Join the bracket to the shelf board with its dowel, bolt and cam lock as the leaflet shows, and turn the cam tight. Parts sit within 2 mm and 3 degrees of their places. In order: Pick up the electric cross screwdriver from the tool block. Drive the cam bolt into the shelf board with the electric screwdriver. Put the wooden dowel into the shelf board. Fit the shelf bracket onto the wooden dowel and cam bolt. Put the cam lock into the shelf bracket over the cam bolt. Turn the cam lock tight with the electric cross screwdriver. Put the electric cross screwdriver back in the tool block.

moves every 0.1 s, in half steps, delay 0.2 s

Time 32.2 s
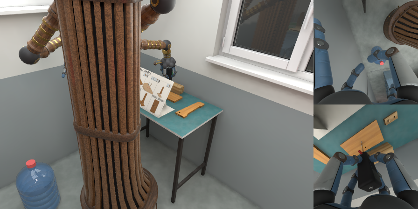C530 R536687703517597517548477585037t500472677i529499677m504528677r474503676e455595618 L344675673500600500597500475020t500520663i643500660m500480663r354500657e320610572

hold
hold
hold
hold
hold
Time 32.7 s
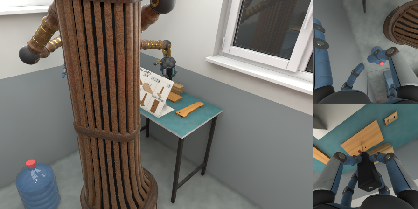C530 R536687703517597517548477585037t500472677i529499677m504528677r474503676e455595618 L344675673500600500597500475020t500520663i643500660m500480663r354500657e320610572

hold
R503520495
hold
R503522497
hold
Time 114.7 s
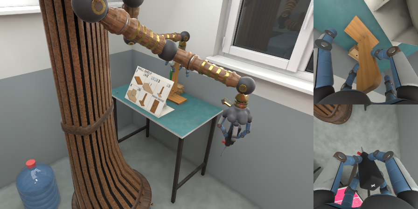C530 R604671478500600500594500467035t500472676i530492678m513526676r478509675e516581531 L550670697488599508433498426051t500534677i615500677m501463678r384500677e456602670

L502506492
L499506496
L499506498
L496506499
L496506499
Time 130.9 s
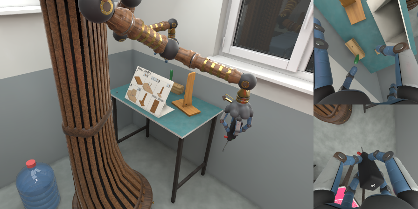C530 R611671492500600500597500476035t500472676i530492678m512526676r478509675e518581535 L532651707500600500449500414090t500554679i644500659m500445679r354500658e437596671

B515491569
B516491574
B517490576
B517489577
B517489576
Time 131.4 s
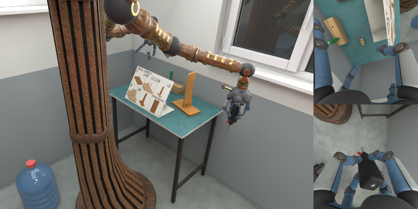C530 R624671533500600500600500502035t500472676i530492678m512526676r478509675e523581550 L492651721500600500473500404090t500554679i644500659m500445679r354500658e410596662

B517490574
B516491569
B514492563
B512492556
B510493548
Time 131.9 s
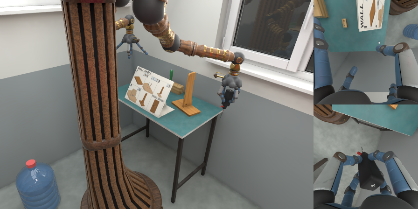C530 R625671579500600500596500529035t500472676i530492678m512526676r478509675e523581568 L446651723501600500500500400090t500554679i644500659m500445679r354500658e384597643

B508495538
B506496527
B503497516
hold
hold
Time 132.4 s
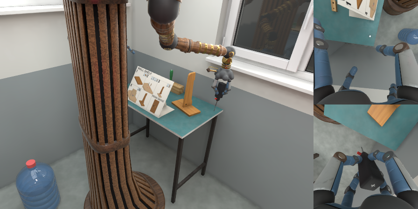C530 R620671603500600500590500543035t500472676i530492678m512526676r478509675e521581578 L422651718501600500515500401090t500554679i644500659m500445679r354500658e371597628

hold
hold
R499498498 L501500497
R500506496e503508501 L500508496e503510505
R500520496e503524501 L500522496e501524506
R500534496e503538501 L498534497e501536506
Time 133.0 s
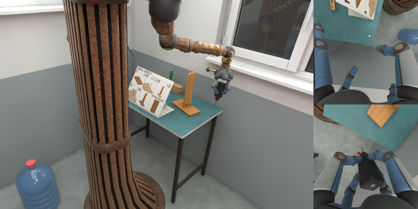C530 R620671604500600500590500544035t500472676i530492678m512526676r478509675e521581578 L421652718500600500516500401090t500554679i644500659m500445679r354500658e370597627

R499544498e503544498 L499544498e503542505
R499548498e503544498 L499548498e505544504
R500544496e504542500 L500546496e504544502
R500538496e503540501 L500540496e502542503
R498538497e503540501 L500538496e503540505
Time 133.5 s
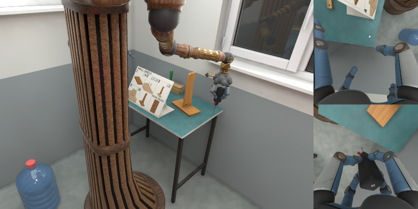C530 R620682604500600500590500544035t500472676i530492678m512526676r478509675e521591578 L421662718500600500516500401090t500554679i644500659m500445679r354500658e370606627

R498536497e503538501 L498536497e501538506
R499534498e503538501 L498536497e501538506
R499536498e503540501 L499538498e503540505
R500536496e503540501 L501538497e503540505
R500528496e502536503 L500530496e500536507
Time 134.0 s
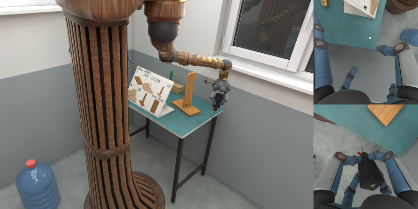C530 R620694603500600500590500544035t500472676i530492678m512526676r478509675e521602578 L421674718500600500516500401090t500554679i644500659m500445679r354500658e370618627

R499514498e500524504 L500514496e498524508
hold
hold
hold
R500498496
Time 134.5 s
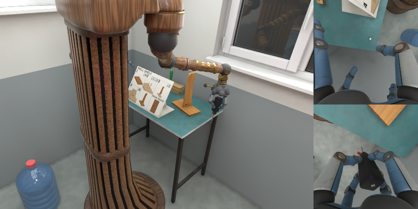C530 R620701603500600500590500544035t500472676i530492678m512526676r478509675e521610578 L421681718500600500516500401090t500554679i644500659m500445679r354500658e370626628

hold
L495492499500504500500t500495500i502500498m500506500
L486478497500510500500t500489500m500512500
L482476485500518500500t500488500m500512500
L485492464500530500500t500488500m500513500
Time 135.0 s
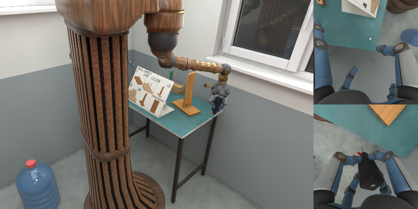C530 R620701603500600500590500544035t500472676i530492678m512526676r478509675e521610578 L421680718500600500515500401088t500553679i644500659m500446679r354500658e370625628

L494520459500542500500t500488500m500513500
L502552468500556500500t500488500m500513500
L506572480500566500500t500488500m500513500
L506576487500568500500t500494500m500506499
L505576490500570500500t500490496i501500499m500515494r502500501e506508499
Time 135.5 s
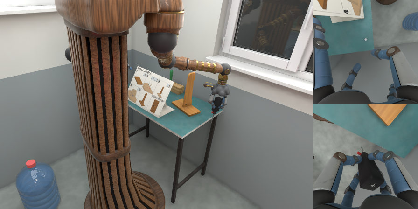C530 R620700603500600500590500544035t500472676i530492678m512526676r478509675e521610578 L419683711500600500480500402048t500534679i643500660m500465679r354500658e364622622

L506576491500570500500t500498500i503500497m500503500r500500499e517522497
L509578492500568500500t500496498i502500498m500506497r500499500e514512503
L509582492502562499500t500485492i500500499m500521488r504500504e507500512
L505580492502548499500t500500501i503500497m500499501r499500500e508502514
L501572495500530500500t500492496i502500498m500512494r503500503
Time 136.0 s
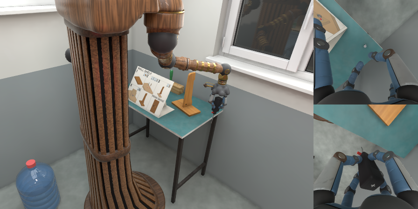C530 R620701603500600500590500544035t500472676i530492678m512526676r478509675e521610578 L421706709500600499423500436027t500524678i642500661m500477677r355500658e365624622

L501554497502516499500t500509506i506500494m500488508r497500497
L501534497t500496499i504500496m500505498r500500499
Rt501529482i449505460m491458470r536495473 L498518497t500488493i501500499m500517489r503500503
Lt500504502i506500495m500493503r495500496
Lt500509505m500487507r495500496
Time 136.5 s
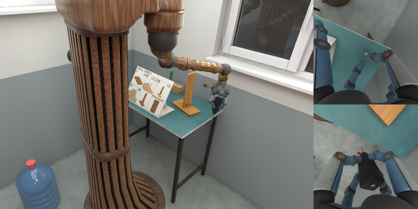C530 R620701603500600500590500544035t500472676i530492678m512526676r478509675e521610578 L422724709501600500409500459016t500519677i640500663m500484676r357500660e368625623

Li508500493
L501498497i503500497r499500499
L501508497
L499522498501500502500r498500498
L499530498
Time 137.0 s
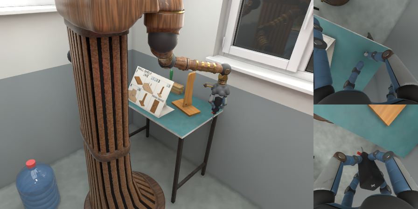C530 R620701603500600500590500544035t500472676i530492678m513526676r478509675e521610578 L422724709500600500409500459025t500522679i646500658m500478678r356500659e368626623

L501530497
L498526497
L498522497
L498514497
L501504497
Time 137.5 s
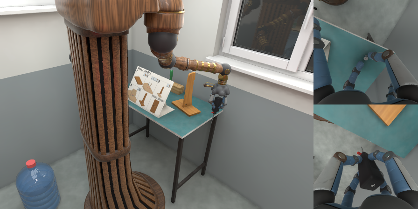C530 R620701603500600500590500544035t500472676i530492678m513526676r478509675e521610578 L422732709500600500409500459025t500523679i646500658m500478679r356500659e371628623

L501502497
hold
Lt500501500
Lt500495500m500504500r498500498
hold
Lm500504500
Lt500496500m500504500
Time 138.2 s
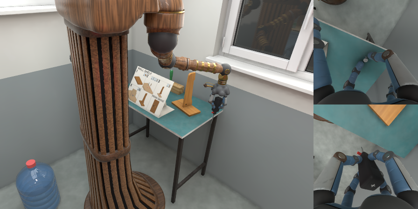C530 R620701603500600500590500544035t500472676i530492678m513526676r478509675e521610578 L421734709500600500409500459024t500521679i646500658m500478679r356500660e371629623

Lt500496500m500504500
Lt500496500m500504500
Lt500500499m500501500
Lt500497498i498500502m500505497r499500499
Lt500494496i492500506m500509494r503500502
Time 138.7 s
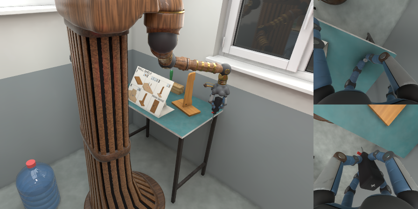C530 R620701603500600500590500544035t500472676i530492678m513526676r478509675e521610578 L421734709500600500409500459011t500515679i646500658m500484679r357500660e371629623

Lt500493496m500510494r507500505
Li492500506r508500506
Li492500506m499509495r505500504
Li492500505r502500501
Li492500505
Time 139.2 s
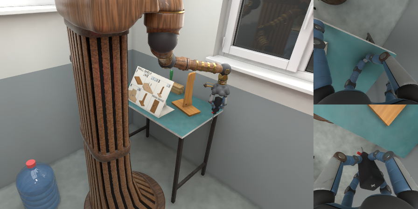C530 R620701603500600500590500544035t500472676i530492678m513526676r478509675e521610578 L421734709499600500409500459009t500514678i638500664m501485677r368500669e371629623

Li492500505
Li492500505r498500498
Li492500504
Li491500504
Li493500504
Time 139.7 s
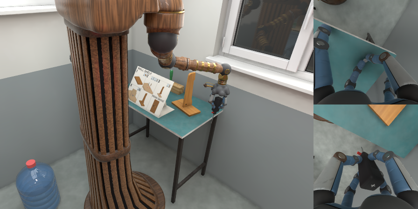C530 R620701603500600500590500544035t500472676i530492678m513526676r478509675e521610578 L421734709499600500409500459009t500514677i626500672m501485677r376500674e371629623

hold
hold
L501482497
L501460497500498500500
L496426498500494500500
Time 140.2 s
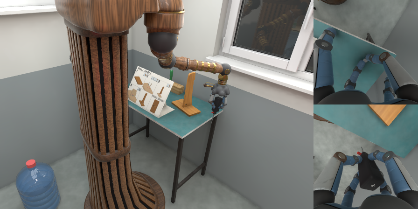C530 R620701603500600500590500544035t500472676i530492678m513526676r478509675e521610578 L421734709499600500409500459009t500514678i617500677m501485677r377500675e371629623

L493402497500486500500
L492394495500462500500
L492400495499438498500
L493414497499428498500
L495426496500426500500
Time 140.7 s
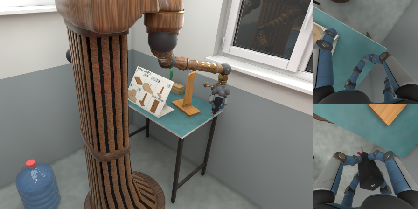C530 R620701603500600500590500544035t500472676i530492678m513526676r478509675e521610578 L420714709499600501416500446009t500514678i616500677m501485677r377500675e366625621

L498434489498426501500
L500440484497426499500
L502446476500426500500
L505456466500426500500e524532478
L510480459500426500500e500508481
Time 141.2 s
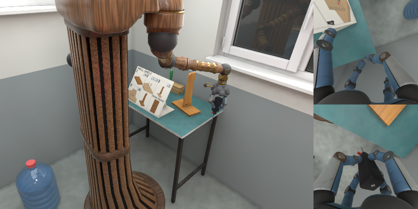C530 R620701603500600500590500544035t500472676i530492678m513526676r478509675e521610578 L419694707500600500471500404009t500514678i616500677m501485677r377500675e369631615

L511508456500426500500e484492482
L509532464500426500500e491496482
L506548475499428498500e519524477
L504558484499428498500e547548469
L504562488500428500500e563558469
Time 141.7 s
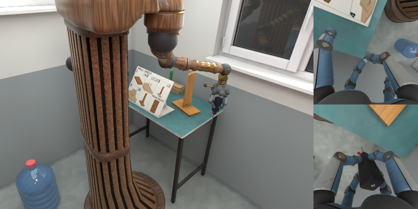C530 R620701603500600500590500544035t500472676i530492678m513526676r478509675e521610578 L422692698499600501541501409009t500514678i616500677m501485677r377500675e369634607

L503568493500428500500e568556470
L501576497500430500500e571552474
L499588498501440502500e566544478
L499596498501454502500e558536484
L500586500503476501500e539522491
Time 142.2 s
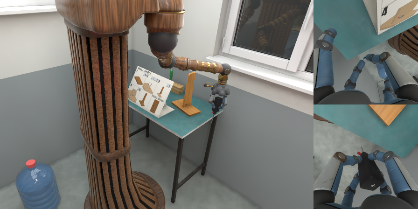C530 R620701603500600500590500544035t500472676i530492678m513526676r478509675e521610578 L423711696500600499590500457009t500514678i616500677m501485677r377500675e386648598

L499570498503494501500e520510498
L498548497i499500500m498509495
Rt501528482r536494473 L501528497
L501512497
hold
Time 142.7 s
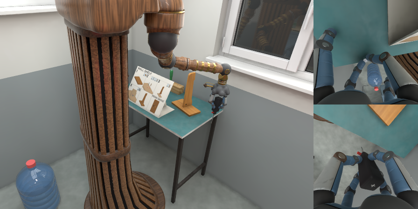C530 R620701603500600500590500544035t500472676i530492678m513526676r478509675e521610578 L423733696500600500597500477009t500514678i616500677m501485677r377500675e395654595

hold
Lt500497499m499505498r497500498
Lt500501500m500501500r499500500
Lm500499500
Lt500502500m500498500
Rt501529483 Lt500502500m500497500
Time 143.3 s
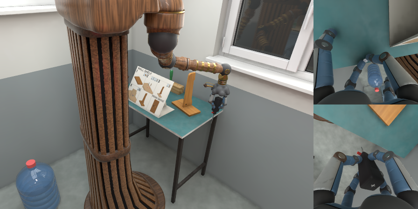C530 R620701603500600500590500544035t500472676i530492678m513526676r478509675e521610578 L423734696500600500597500477010t500514678i615500677m500485678r378500676e395654595

Lt500504500i502500499m500496500
Lt500508501i515500492m500492501r488500492
Lt500510502i517500491m500491502
Lt500510502i517500490m500491502r483500488
Lt500508503i515500489m500493502r487500490
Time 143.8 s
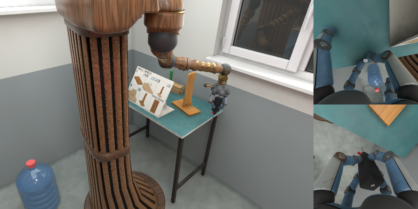C530 R620701603500600500590500544035t500472677i530492678m513526676r478509675e521610578 L423734696500600500597500477019t500519677i623500674m500480677r371500671e395654595

Lt500505502i515500489r489500491
Lt500499500i510500493m500503499r495500495
Lt500495498i498500501m500509496r501500501
Lt500492497i492500506m500512495r507500506
Li492500506r508500506
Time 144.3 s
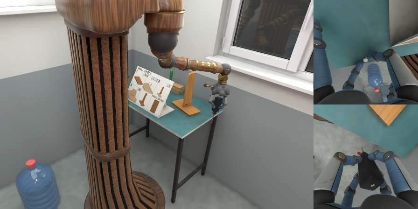C530 R620701603500600500590500544035t500472677i530492678m513526676r478509675e521610578 L423734696500600500597500477030t500525678i645500659m500475678r356500659e395654595

Li492500506r508500506
Lt500506504i508500493m500492505r493500494
Lt500507504m500490506
L498498497
L498500497t500506503i504500497m500496502
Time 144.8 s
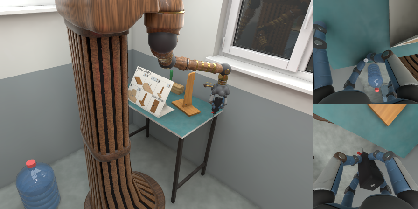C530 R620701603500600500590500544035t500472677i530492678m513526676r478509675e521610578 L423734696500600500597500477017t500519677i639500663m500482676r359500662e395654595

Lt500505502m500496501
Lt500505502i501500500
L499502498t500506502m500496501
hold
L501502497500502500500
L501500497500510500500
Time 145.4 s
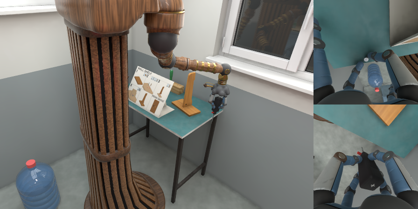C530 R620701603500600500590500544035t500472677i530492678m513526676r478509675e521610578 L422734696500600500597500477026t500523678i647500657m500477678r354500658e395654595

L501500497500522500500
L500500496503540498500t500504502m500498501
L497498495510554497500e451474500
L494498494519552489500t500503502
Rt501529482m491458471 L492500491528544481500m500501500
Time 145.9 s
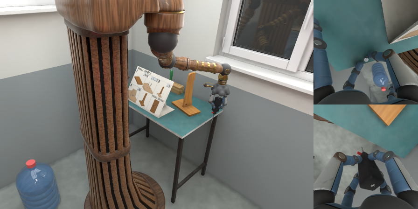C530 R620701603500600500590500544035t500472677i530492678m513526676r478509675e521610578 L423734696500600501592500460030t500525679i646500657m500475679r354500658e391652596

L491502489533532473500t500501501
L491502489533522470500m500502499e473480425
L492504491534512468500t500501501e483484426
L492506491533504466500t500500501e496490428
L493506492535500465500e503494435
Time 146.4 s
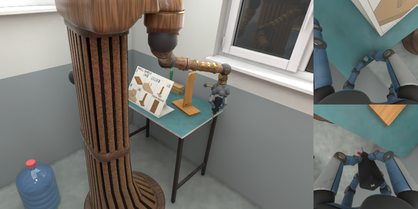C530 R620701603500600500590500544035t500472677i530492678m513526676r478509675e521610578 L422733696522595523572500430031t500526680i646500657m500475679r354500658e380645580

L493506492536500467500t500501500
L491506494532500469500t500501500
L491506494531500470500
L491508494531498470500t500500499
L491508494531498470500t500499499
